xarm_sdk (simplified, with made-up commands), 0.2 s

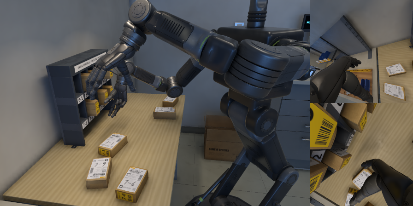R 547 -295 977, 64 59 -49, -21 -49 -85, 96, tips 15 -12 123, 24 106 124, 6 107 125, -10 41 66, -21 39 59. L 566 93 1203, 0 0 -100, -100 0 0, 96, tips 15 12 123, 21 -106 124, 4 -106 125, -13 -107 122, -28 -104 102. Base. Camera 641 686 1412, -30 -87 -40, -94 33 -3
right.set_servo_cartesian([546.5, -294.9, 976.7, -120.2, -10.9, -40.8])
right.set_gripper_position(850)
right.move_thumb(15.3, -12.5, 122.6)
right.move_index(24.0, 106.1, 124.0)
right.move_middle(5.9, 106.6, 125.1)
right.move_ring(-10.1, 40.6, 66.4)
right.move_little(-21.2, 39.4, 59.2)
left.set_servo_cartesian([566.5, 93.3, 1202.5, 179.9, 0.1, -90.0])
left.set_gripper_position(850)
left.move_thumb(15.1, 12.0, 123.1)
left.move_index(21.1, -105.6, 124.2)
left.move_middle(4.0, -106.2, 125.3)
left.move_ring(-12.5, -106.9, 121.5)
left.move_little(-28.1, -104.4, 102.2)
base.move(0.0, 0.0, 0.0)

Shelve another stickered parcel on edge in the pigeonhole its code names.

right.set_servo_cartesian([547.5, -273.1, 966.8, -131.3, -11.9, -24.6])
right.move_thumb(15.5, -13.0, 122.9)
right.move_index(24.0, 106.1, 123.9)
right.move_middle(5.9, 106.8, 125.1)
right.move_ring(-10.1, 40.6, 66.5)
right.move_little(-21.3, 39.4, 59.9)
left.set_servo_cartesian([566.6, 93.4, 1202.6, 179.9, 0.1, -90.0])
base.move(0.0, 0.2, 0.0)
